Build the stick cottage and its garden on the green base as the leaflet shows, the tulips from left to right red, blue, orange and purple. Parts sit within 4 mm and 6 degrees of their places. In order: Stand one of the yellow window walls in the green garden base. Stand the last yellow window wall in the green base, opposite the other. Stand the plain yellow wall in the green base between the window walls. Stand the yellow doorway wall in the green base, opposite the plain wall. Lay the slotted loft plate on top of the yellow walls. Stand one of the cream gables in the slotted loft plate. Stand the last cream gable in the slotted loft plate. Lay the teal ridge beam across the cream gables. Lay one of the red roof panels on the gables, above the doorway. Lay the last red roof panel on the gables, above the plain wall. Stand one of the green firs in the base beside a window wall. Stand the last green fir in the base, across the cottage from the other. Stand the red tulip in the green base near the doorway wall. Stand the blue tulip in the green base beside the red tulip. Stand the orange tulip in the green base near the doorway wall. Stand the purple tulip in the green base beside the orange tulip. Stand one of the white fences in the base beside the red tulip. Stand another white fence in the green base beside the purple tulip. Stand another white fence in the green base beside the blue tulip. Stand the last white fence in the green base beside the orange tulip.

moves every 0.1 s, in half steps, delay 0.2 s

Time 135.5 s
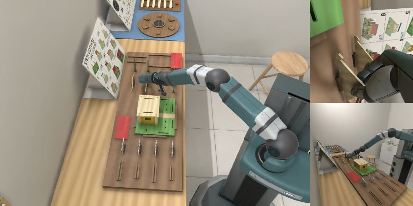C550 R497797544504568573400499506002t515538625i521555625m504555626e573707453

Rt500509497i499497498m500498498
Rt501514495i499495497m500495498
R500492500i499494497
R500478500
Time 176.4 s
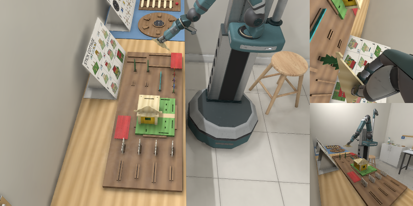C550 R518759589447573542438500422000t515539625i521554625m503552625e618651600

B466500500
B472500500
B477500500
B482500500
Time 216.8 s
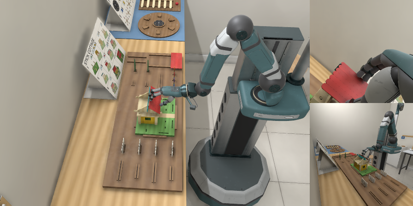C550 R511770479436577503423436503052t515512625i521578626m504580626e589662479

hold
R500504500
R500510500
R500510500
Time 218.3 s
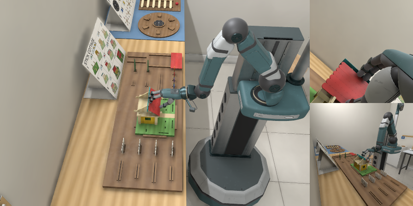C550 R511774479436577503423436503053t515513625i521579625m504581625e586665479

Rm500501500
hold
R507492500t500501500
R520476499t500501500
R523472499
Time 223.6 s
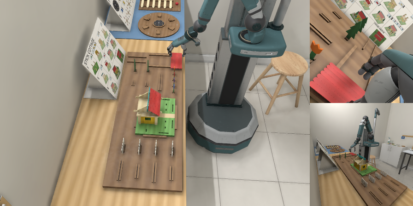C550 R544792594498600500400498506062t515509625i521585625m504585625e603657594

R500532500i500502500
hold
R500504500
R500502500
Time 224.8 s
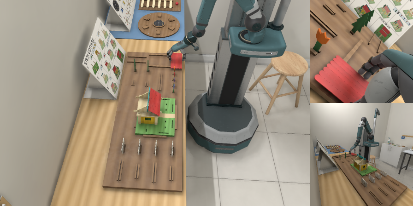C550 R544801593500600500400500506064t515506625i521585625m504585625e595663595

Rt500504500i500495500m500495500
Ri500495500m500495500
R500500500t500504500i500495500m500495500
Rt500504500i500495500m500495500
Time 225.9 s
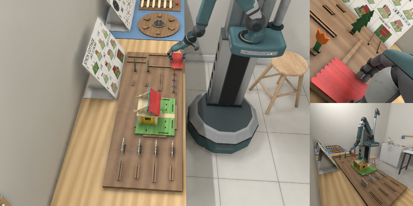C550 R543801593500600500400500506052t515510625i521576626m504578626e595663595

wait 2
R500498500
R500496500
R500490500
R498486499
R490474500501500496500
R474462502500500490500
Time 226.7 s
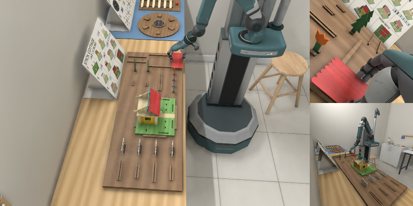C550 R543800593500600500400500506052t515510625i521576625m504578626e596662594

R448452506499500480500
R424448509499500470500
R411444510499500466500
R411444510498502464500
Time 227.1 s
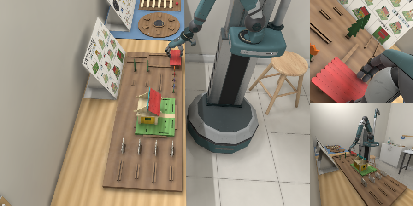C550 R538793594507600499400507506052t515510625i521576625m504578626e601659594

R414446509498502464500
R414448509499502466500
R413448511498500467500
R413448511498500467500
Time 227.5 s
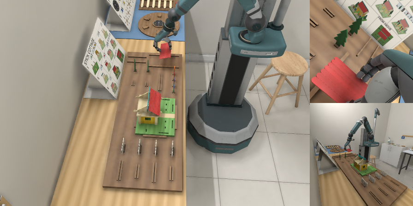C550 R523782596529596498404529506052t515510625i521575625m504578626e596662595

R417450509498500467500
R422454508497500469500
R446468505497500479500
R477486501500500490500t500510498i500492499m500493499
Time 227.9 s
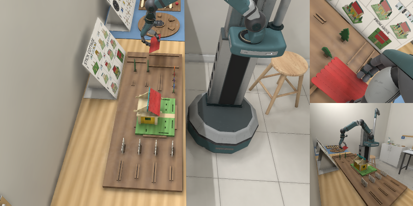C550 R504770598554584496416554506052t515510625i521575625m504578626e582676596

Rt499498501i501503502m500500501
Rt499501501i501500502m500496501
Rt500501501i501499501m500496501
Rt500504500i500495500m500495500
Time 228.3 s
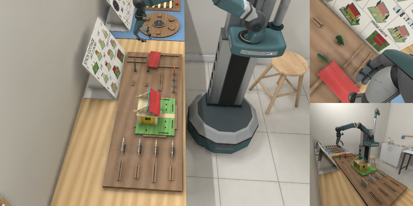C550 R498766599562579496422562505027t516526623i521565624m504570625e574686597

Rt500505500i500494500m500494500
Rt500492500i500510500m500508500
R500496500t500478500i500524500m500517500
R500494500t500474500i500527500m500524500
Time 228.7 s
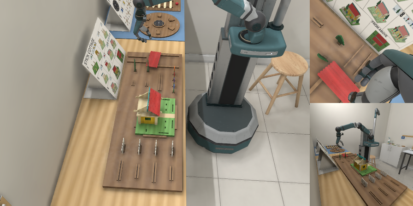C550 R498766598562579496422562505021t515528624i521563626m504566626e575686597

Rm500518500
hold
Rm500504499
hold
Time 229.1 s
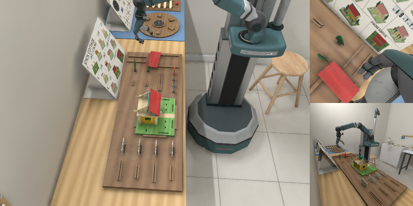C550 R497765598562579496422562505070t515504625i521590626m504588626e575686597

hold
R500502500
R501510498501500503500
R503520499500500507500
R506528499501500513500
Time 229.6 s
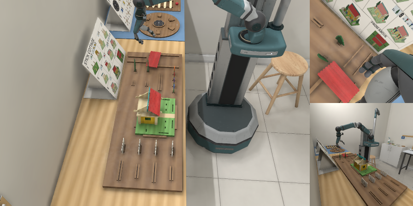C550 R497765598562579496422562505076t515501624i521592626m504592625e575686597

R509536497502500516500
R515542496500500517500
R522546496501500520500
R531548497501500523500
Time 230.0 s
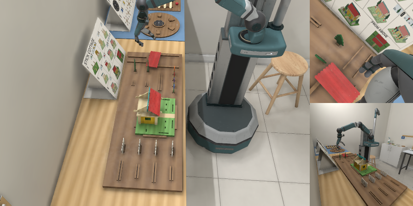C550 R498770598557582496418557506076t515501624i521592626m504592625e577682597

R541550494501498523500
R551548493502498526500
R559544494501500527500
R568536493501500527500
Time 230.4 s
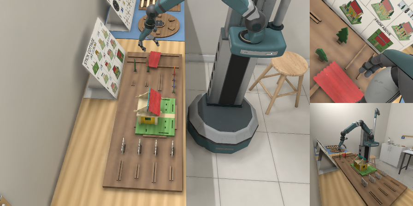C550 R504781597543590497410543506076t515501624i521592626m504592625e583675596

R575530493502500526500
R581524492500500524500
R582518493501500523500
R581512492501500523500
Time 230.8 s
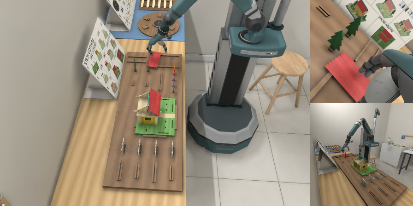C550 R517790596524597499403524506076t515501624i521592626m504592625e591666595

R577506494501500520500
R569500494502500516500
R558498496501498513500
R546498497500500510500
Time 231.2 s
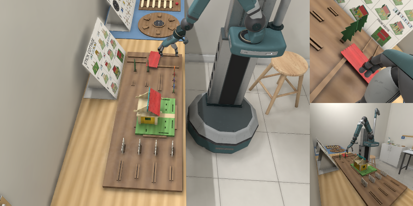C550 R533792594508600499400508506076t515501624i521592626m504592625e599660594

R533498498500500507500
R518500498
hold
R500500500
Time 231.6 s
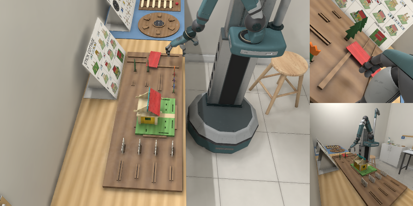C550 R543792594500600500400500506076t515501624i521592626m504592625e603657594

hold
hold
B502500500
B512500500
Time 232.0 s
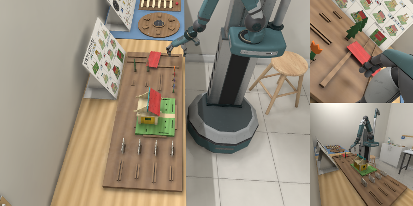C550 R543792594499600500400499505076t515501624i521592626m504592625e604657594

B528500500
B541500500
B544500501
B537500501
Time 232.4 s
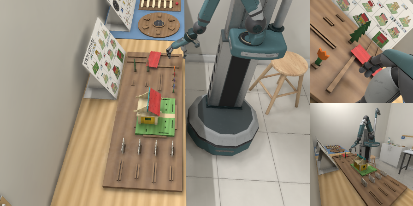C550 R543792586500600500400500506076t515501624i521592626m504592625e603657589

B522500500
hold
hold
hold
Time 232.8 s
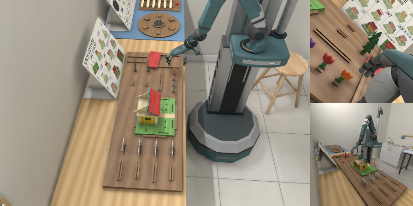C550 R542792573500600500400500505076t515501624i521592626m504592625e602657574

hold
hold
hold
R499500502
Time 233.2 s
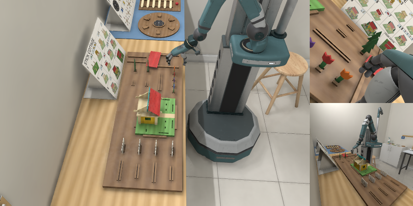C550 R542792573500600500400500505076t515501624i521592626m504592625e602657574

R487500505500502500500
R460502519500504500500
R426502537500508500500
R400502555500510500500
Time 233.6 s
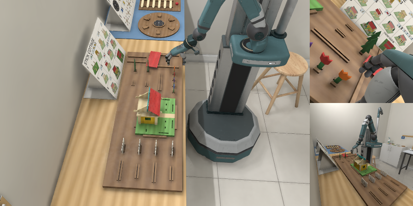C550 R540792574500600500400500506076t515501624i521592626m504592625e602657574

R387500571502512501500
R390500577502512501500
R406498574502512501500
R432498560502510501500
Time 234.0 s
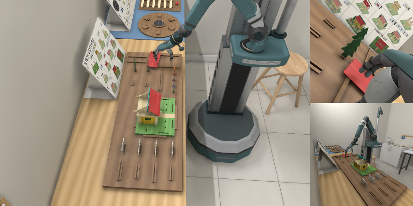C550 R520792586500600500401500514076t515501624i521592626m504592625e594663579

R463498537
hold
hold
R502498501499502502500
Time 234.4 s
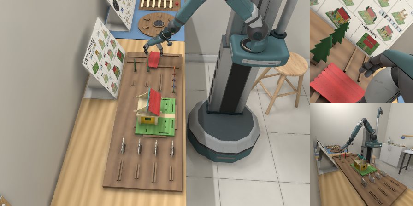C550 R507792596500600501402500519076t515501624i521592626m504592625e588669583

hold
R500506500500500500500
R501528498
R503542499
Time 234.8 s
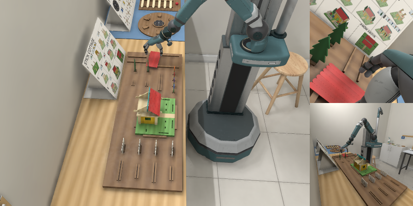C550 R507792596499600500402499520076t515501624i521592626m504592625e588669584

R503542499
R500528500
R500514500
hold
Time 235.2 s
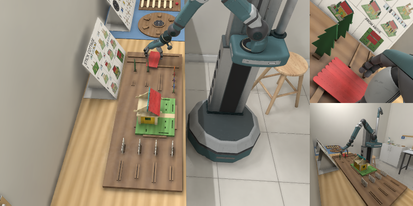C550 R508799596500600501402500519076t515501624i521592626m504592625e584673584

hold
Rt500502500i500499500m500497500
Rt500505500i500497500m500495500
Rt500505500m500495500
Rt500505500i500496500m500495500
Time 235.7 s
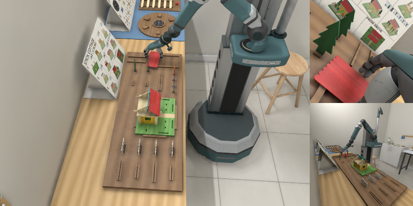C550 R508801596500600501402500519074t515502624i521591626m504591625e583674585

Rt500505500i500496500m500495500
Rt500504500i500496500m500495500
Rt500504500i500496500m500495500
Rt500504500i500496500m500495500
